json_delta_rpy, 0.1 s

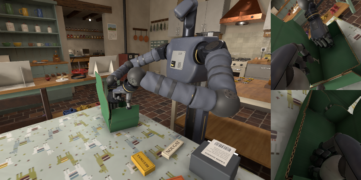R 513 -89 18, 1 1 -100, 20 98 1, 8, tips 15 36 124, 21 60 126, 4 57 125, -12 57 121, -28 60 109. L 519 119 150, 7 -16 -98, -17 97 -17, 33, tips 17 -14 109, 15 -80 110, 6 -44 74, -10 -40 66, -21 -39 60. Base. Camera 699 728 433, -35 -88 -30, -93 38 -1

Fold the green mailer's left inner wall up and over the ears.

{"right": {"grip": 0.23, "thumb": {"thumb_x": -0.3, "thumb_y": 0.9, "thumb_z": 0.0}}, "left": {"position": {"x": 1.4, "y": 18.0, "z": -9.8}, "rotation": {"roll": 0.5, "pitch": -1.9, "yaw": 3.5}}}
